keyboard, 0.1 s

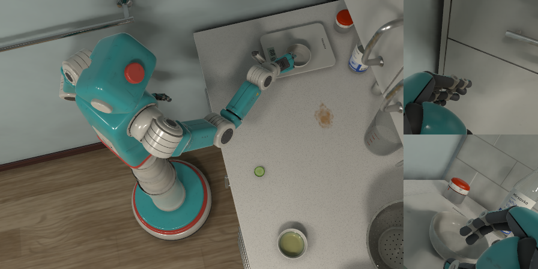R 181 1228 699, 18 83 53, 88 -38 29, 22, tips 10 14 82, 15 47 83, 3 46 83, -6 26 41, -14 26 38. L -242 1429 630, 76 45 -48, -50 -7 -86, 63, tips 10 8 81, 14 -69 82, 3 -70 83, -8 -70 80, -19 -69 68. Camera 2201, -7 94 34, 100 7 0

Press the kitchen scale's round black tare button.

R> a4 r1 s3 k1 q2 l2 x1 little 0 0 1
